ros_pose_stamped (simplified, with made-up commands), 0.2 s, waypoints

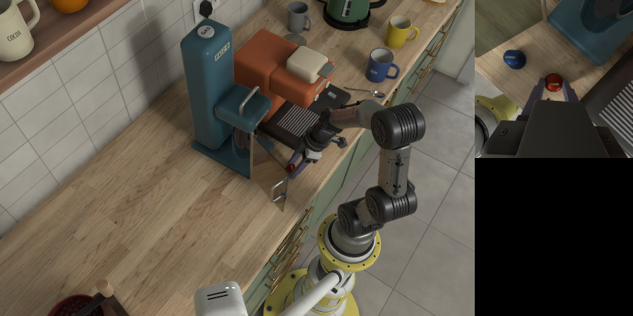R 243 -63 20, 26 22 -94, 65 -76 0, 36. Camera -77 564 1109, 36 -42 -83, -78 -63 -1
pose: {position: {x: 0.2432, y: -0.0625, z: 0.0202}, orientation: {x: -0.924, y: -0.341, z: -0.162, w: 0.059}}
gripper: {position: 0.0360}

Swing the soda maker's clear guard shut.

pose: {position: {x: 0.2431, y: -0.0625, z: 0.0204}, orientation: {x: -0.924, y: -0.341, z: -0.162, w: 0.059}}
gripper: {position: 0.0330}
